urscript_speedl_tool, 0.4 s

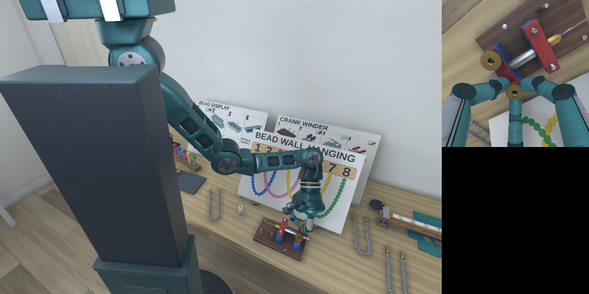R 262 656 489, 0 100 0, 4 0 100, 20, tips 0 -18 152, 14 8 152, -17 10 152. Base. Camera 738, -2 56 83, 100 3 0

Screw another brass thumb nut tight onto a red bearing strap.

speedl(in_tool([0.001, -0.001, 0.000, -0.01, -0.01, 1.79]), a=5)
rq_move(246)
set_thumb([0.000, 0.000, 0.000])
set_index([0.000, 0.000, 0.000])
set_middle([0.000, 0.000, 0.000])
set_base([0.000, 0.000, 0.000])
